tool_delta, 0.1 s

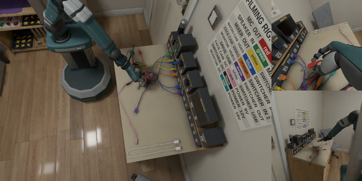R 96 873 453, 83 52 19, 6 24 -97, 0, tips 9 40 122, 24 58 125, 7 45 63. Base. Camera 996, 3 92 38, 100 -4 0

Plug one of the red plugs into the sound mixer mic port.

R510519536498498475500t509521491i496480491m500499500 B500500500
